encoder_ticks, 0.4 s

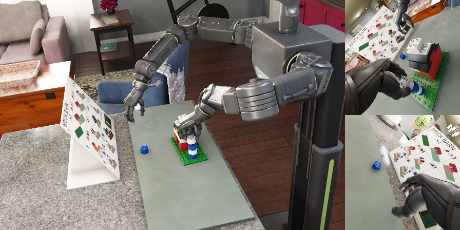R joints 98 45 -118 86 96 -32 3, 609 -194 91, 0 0 -100, 80 60 0, 45, tips 13 11 104, 20 68 105, 5 68 105, -8 34 56, -18 33 50. L joints 104 38 -119 130 45 -56 83, 438 55 107, 0 0 -100, -89 45 0, 25, tips 13 -21 104, 21 -58 105, 6 -58 105, -8 -36 47, -18 -35 42. Torso joints 811. Base. Camera 670 1156 853, -13 -86 -50, -97 21 -9
3168,2560,706,3032,3136,1688,2084,45,13,11,104,20,68,105,5,68,105,-8,34,56,-18,33,50,3230,2476,694,3522,2559,1407,2994,25,13,-21,104,21,-58,105,6,-58,105,-8,-36,47,-18,-35,42,811,0,0,2048

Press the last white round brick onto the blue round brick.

3168,2560,706,3032,3136,1688,2084,45,13,10,104,20,68,105,5,68,105,-8,34,55,-18,33,49,3222,2471,695,3523,2551,1393,3013,10,16,-40,98,19,-47,102,5,-51,102,-9,-36,47,-18,-35,43,811,0,0,2048
